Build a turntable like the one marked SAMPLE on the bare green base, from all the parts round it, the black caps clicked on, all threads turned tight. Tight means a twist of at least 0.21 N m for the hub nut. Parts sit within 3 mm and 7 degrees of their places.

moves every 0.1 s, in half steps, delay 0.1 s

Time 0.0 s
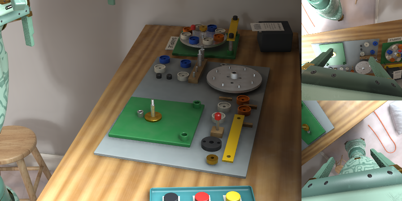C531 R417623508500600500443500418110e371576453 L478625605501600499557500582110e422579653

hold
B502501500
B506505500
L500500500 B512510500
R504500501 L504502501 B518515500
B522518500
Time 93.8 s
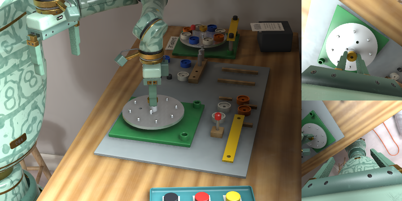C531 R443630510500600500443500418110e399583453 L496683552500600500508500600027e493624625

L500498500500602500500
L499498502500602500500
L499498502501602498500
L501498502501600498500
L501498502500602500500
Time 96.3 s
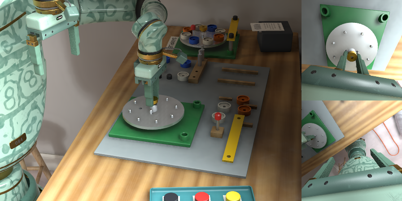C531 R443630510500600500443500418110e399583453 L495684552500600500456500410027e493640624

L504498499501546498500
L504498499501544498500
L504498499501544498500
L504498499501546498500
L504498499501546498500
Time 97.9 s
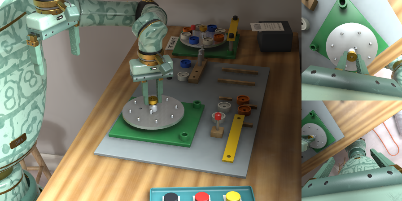C531 R443630510500600500443500418110e399583453 L496684552500600500403500477027e493644623

L500500500500520500500
L500500500500518500500
hold
hold
L500500500500502500515
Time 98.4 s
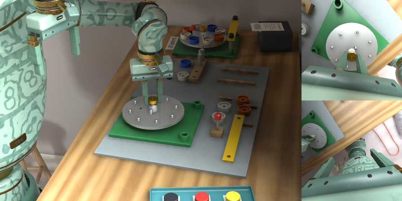C531 R443630510500600500443500418110e399583453 L496684552500600500401500486027e493645623

hold
hold
L498498499500502500500
L498494501
L499476502
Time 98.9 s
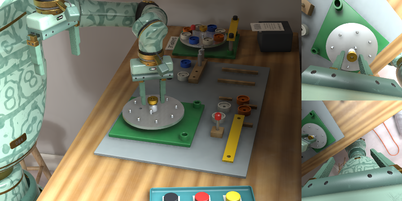C531 R443630510500600500443500418110e399583453 L496684552499600500401499487042e493645623

L504458499500496500488
L524458489500484500500
L547470477500472500500
L562484469500466500500
L568492468500466500500
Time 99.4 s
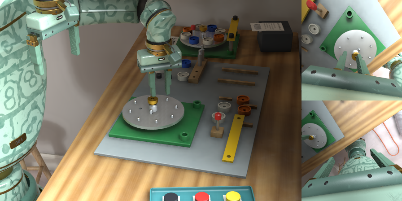C531 R443630510500600500443500418110e399583453 L503675549499600500404499473030e495640619

L571494467501466498500
L571496467499466498500
L571500465499466498500
L571502465499466498500
L568504468499466498500
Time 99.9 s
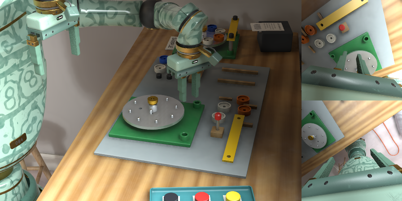C531 R443630510500600500443500418110e399583453 L522675540499600500417499444030e498638607

L563506471499466498500
L554508474501466498500
L544512480501466498500
L529514486499466498500
L519514491499468498500
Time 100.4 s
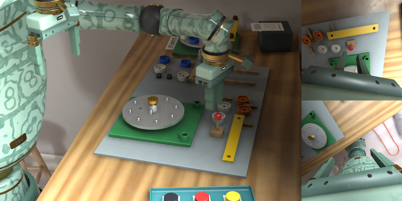C531 R443630510500600500443500418110e399583453 L537677533499600500439500421030e499637593

L509508497499480498500
L502502499
hold
L498500499500500500500
L498502499
L499512502500498500500
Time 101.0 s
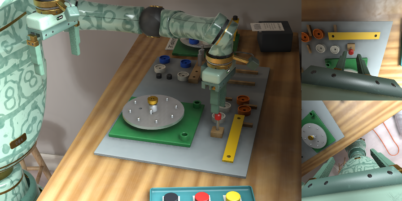C531 R443630510500600500443500418110e399583453 L539679532500600500449500414030e499638591

L501524504
L501528504500498500500
L499524502
L498518499
L500510500
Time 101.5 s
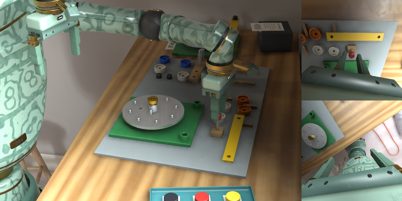C531 R443630510500600500443500418110e399583453 L539685533500600500451500413030e498641592

hold
L498500501
L498500501500500500480
hold
hold
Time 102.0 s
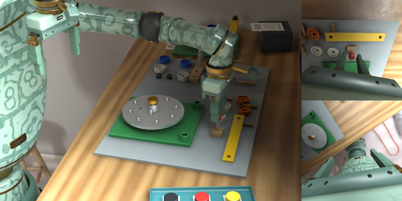C531 R443630510500600500443500418110e399583453 L539686533500600500451500413018e498642592

hold
L498496499
L498480499
L498458501
L488440505
L474432511
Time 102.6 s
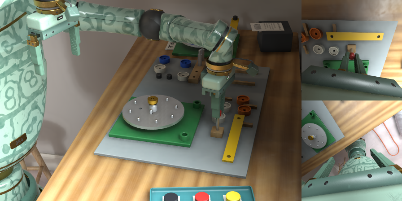C531 R443630510500600500443500418110e399583453 L539682533500600500451500413016e498640592

L449440522
L426452532
L413462538
L411470538
L409474539
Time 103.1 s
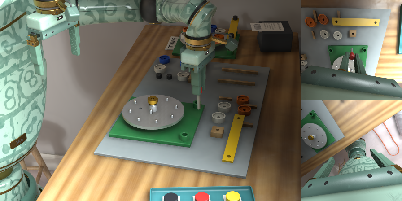C531 R443630510500600500443500418110e399583453 L524667539501600499451500413016e499631605

L409474537
L407478539
L407486539
L407498539
L416512535
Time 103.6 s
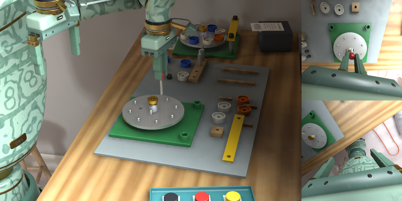C531 R443630510500600500443500418110e399583453 L500661549501600499451500413016e495625619

L442536524501500502500
L471552512
L488552505
L496538501
L498520499
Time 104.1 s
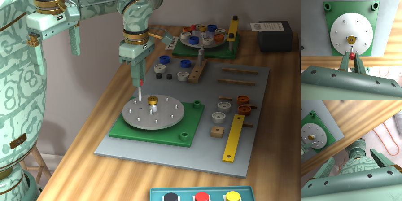C531 R443630510500600500443500418110e399583453 L487671554500600500451500413016e493629625

hold
hold
hold
L499506502
L499514502
L499516502
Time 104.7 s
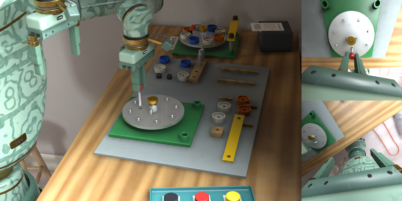C531 R443630510500600500443500418110e399583453 L487674554500600500451500413016e493631626

L500512500
L500510500
L498510501
L498512501
L500512500
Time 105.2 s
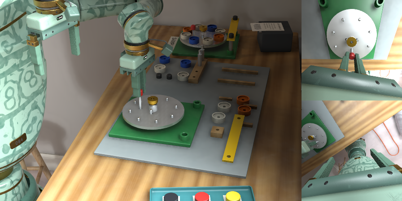C531 R443630510500600500443500418110e399583453 L487678554500600500451500413016e493633626

L500514500
L500516500
L498512501
L498508501
L500504500
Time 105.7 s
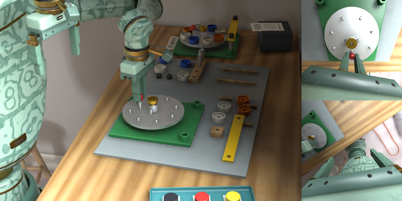C531 R443630510500600500443500418110e399583453 L487682554500600500451500413016e492635626

hold
hold
L498498499500500500510
L498498499500500500508
hold
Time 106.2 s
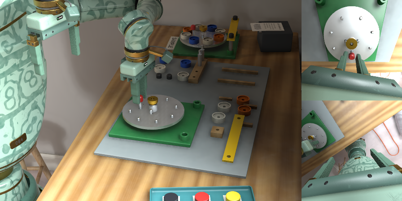C531 R443630510500600500443500418110e399583453 L487683554500600500451500413026e492636626

hold
L499496502
L502474501
L508454500500498500525
L541462496500488500500
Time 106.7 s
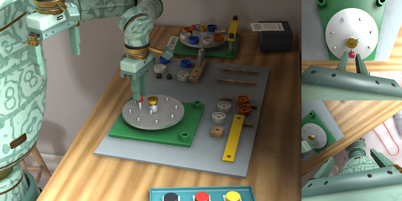C531 R443630510500600500443500418110e399583453 L487679554500600500451500413024e493635626

L579482495500480500500
L598504492500478500500
L603520491500478500500
L600528493500478500500
L600532493501478498500
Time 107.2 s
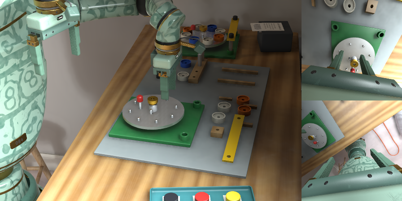C531 R443630510500600500443500418110e399583453 L510678552498600500467499405049e494634623

L602534493501478498500
L600536493499476498500
L588534493499476496500
L575530493501478496500
L554528495501478498500
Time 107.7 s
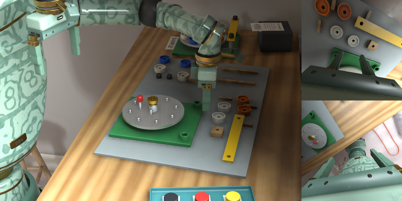C531 R443630510500600500443500418110e399583453 L536688551499600500489500401049e497639613

L534524498499478498500
L517514499
L506506502501496498500
hold
hold
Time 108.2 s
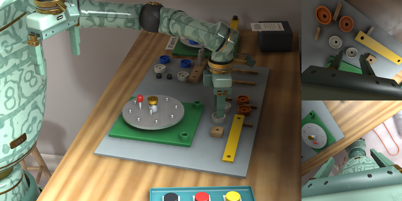C531 R443630510500600500443500418110e399583453 L542692551499600500501500400049e497641607

L498510499
L498522499
L501526498
L500522500
L498516499
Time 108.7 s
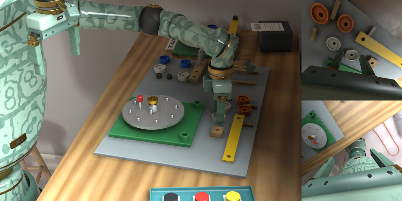C531 R443630510500600500443500418110e399583453 L542697550500600500501500400049e497643607

L498508499
L500504500
hold
hold
L498498501500500500479
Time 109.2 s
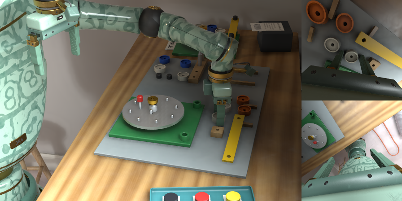C531 R443630510500600500443500418110e399583453 L542699550500600500500500400049e497644607

hold
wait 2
L498496499
L498480499
L492464498
L469458491
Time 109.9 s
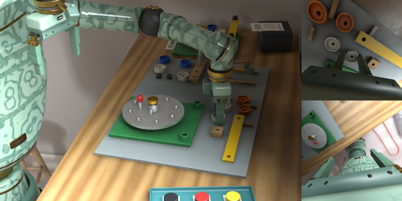C531 R443630510500600500443500418110e399583453 L542697550500600500501500400037e497644607

L444458483
L425460477
L414464474
L413468471
L411472471
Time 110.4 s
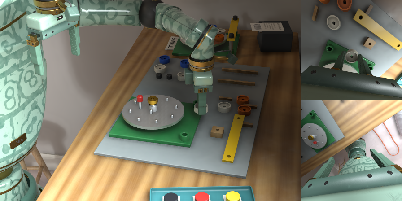C531 R443630510500600500443500418110e399583453 L527686545501600500501500400037e497638611

L411476471
L413480471
L422490474
L433500480
L454512486
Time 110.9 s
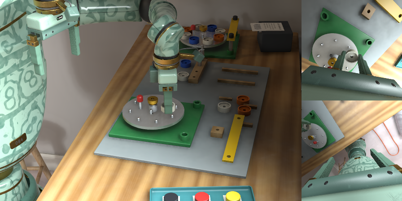C531 R443630510500600500443500418110e399583453 L504681538500600500501500400037e498634609

L475518492
L489514497
hold
hold
hold
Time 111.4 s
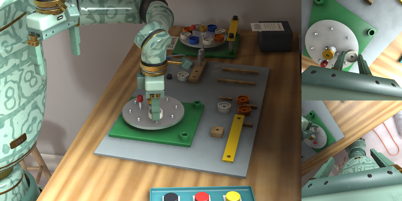C531 R443630510500600500443500418110e399583453 L498684535499600500501500400037e498636608

L500508500
L500516500
L500516500
L500512500
L498508499
L498508499
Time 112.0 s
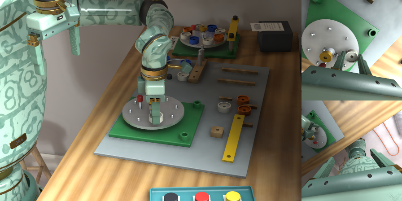C531 R443630510500600500443500418110e399583453 L498687535499600500501500400037e498638608

L498508501
hold
L498500499
L498500499
hold
hold
